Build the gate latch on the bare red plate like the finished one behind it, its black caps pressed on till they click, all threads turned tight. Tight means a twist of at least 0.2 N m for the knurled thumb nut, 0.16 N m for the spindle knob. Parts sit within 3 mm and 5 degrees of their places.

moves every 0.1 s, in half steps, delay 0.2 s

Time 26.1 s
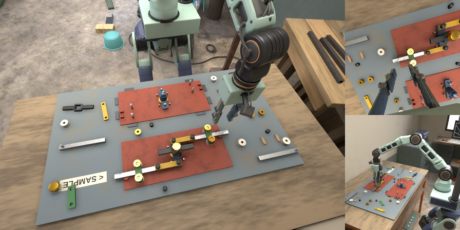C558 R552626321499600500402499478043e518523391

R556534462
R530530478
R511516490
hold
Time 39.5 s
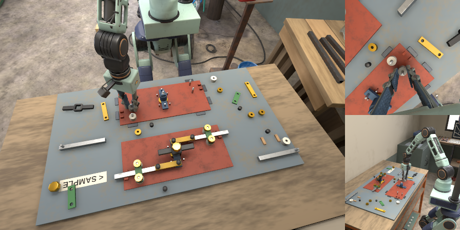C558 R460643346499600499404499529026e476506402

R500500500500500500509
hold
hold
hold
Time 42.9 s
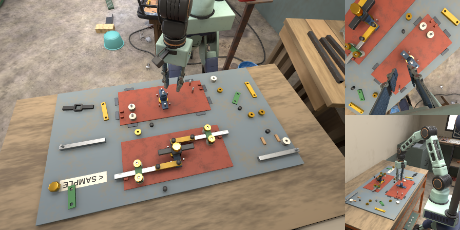C558 R505621358499600499405499531035e525498425

B500523499
B500518499
B500513499
B500509499
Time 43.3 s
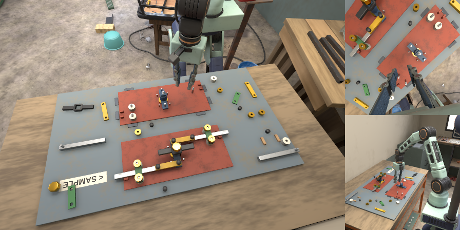C558 R514621360499600499405499531035e535498427

hold
hold
hold
R514482493500496500500
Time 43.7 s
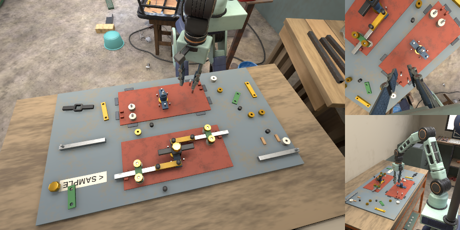C558 R516621361499600499405499531035e537498428

R537466481500492500503
R569468463500484500500
R597482449500476500504
R615494440500472500500
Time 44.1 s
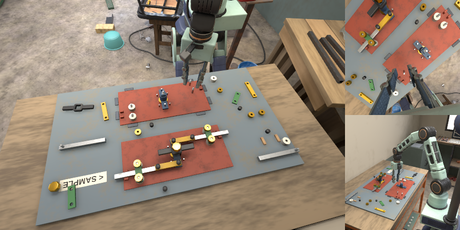C558 R524616357499600499403500525038e540497428

R617502439500472500500
R621510438500472500500
R619514439500472500505
R619516439498470500500
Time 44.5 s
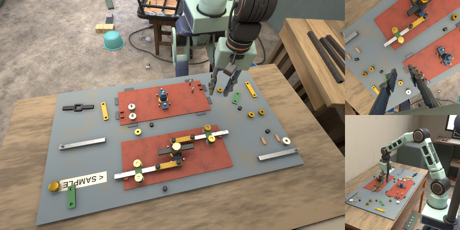C558 R549616343499600500400499504040e548502420

R618518437498470498500
R617522439498472498500
R620526437498472498500
R617528439498472500500
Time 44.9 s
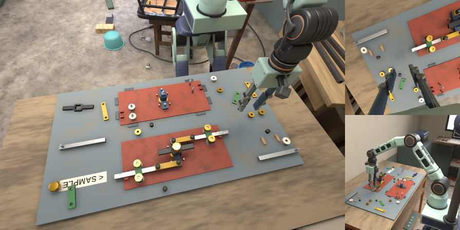C558 R575620330500600500402499482045e557513408

R615532440498472500500
R608538443498474500500
R597542449498476498500
R569542463498484498500
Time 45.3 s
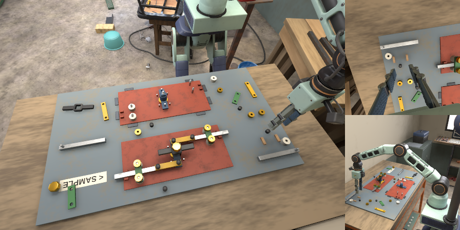C558 R600626317499600500407499462045e570532396

R538536477498492500500
R513518488496496499500
hold
hold
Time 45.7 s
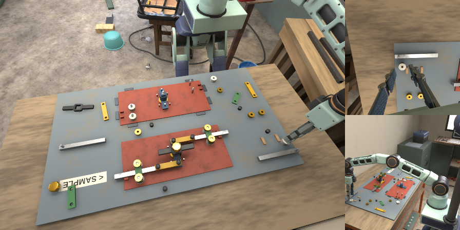C558 R611634312500600500411499455045e577547392

hold
hold
R498522502
R497544503
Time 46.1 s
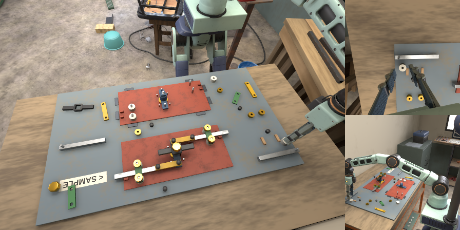C558 R610634312500600499411499455045e577546392

R497550503502502500500
R500538502
R500522500
hold
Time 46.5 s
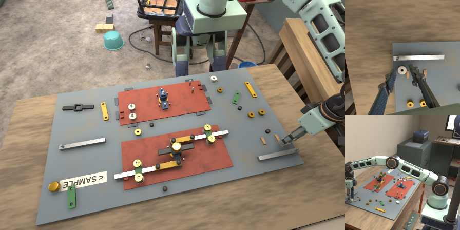C558 R610644313500600500410500455045e577550391

hold
R500500500500498500470
hold
hold
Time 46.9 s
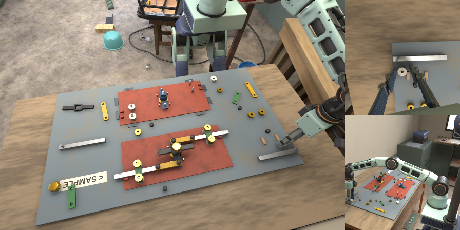C558 R610644312500600499411500455045e577550391

hold
hold
hold
hold
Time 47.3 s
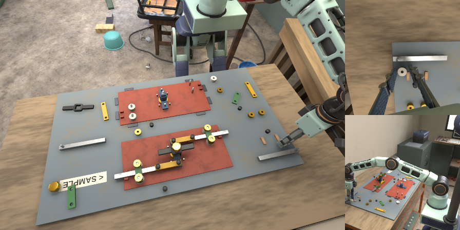C558 R610644312500600499411499455027e577550391

hold
hold
hold
R496480507
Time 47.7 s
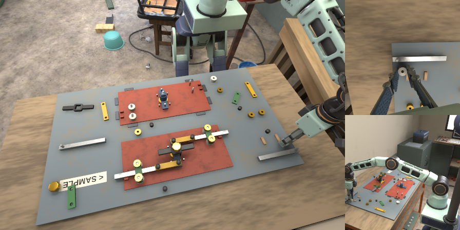C558 R610644312500600499411499454026e577550391

R486458516500502500500
R456446536500506500500
R425452556500508500500
R405460570502508498500
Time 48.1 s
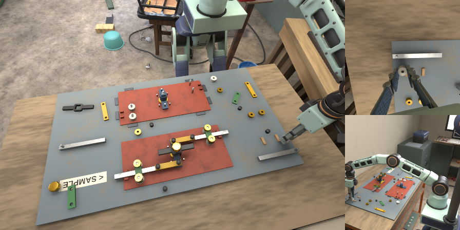C558 R606637316500600499410499456025e573539394

R401470579502508500500
R399478581502508500500
R401482579504508501500
R397486580504508501500
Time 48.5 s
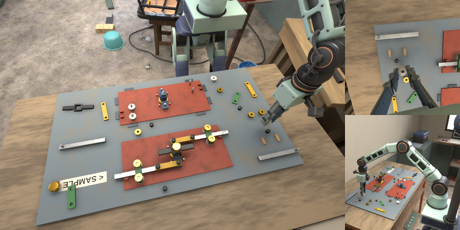C558 R585630332501600498408500462025e561516405

R399490579502508500500
R399492581502510500500
R400494579503510503500
R400496579503508503500
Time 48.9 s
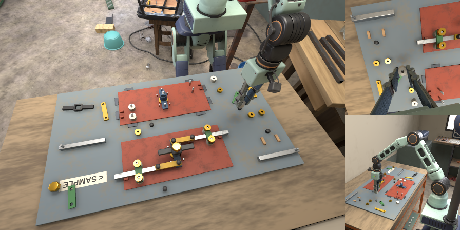C558 R563627349501600498405500468025e550503418

R400498579502508500500
R400502579502508500500
R400506577502508500500
R405512574502508500500
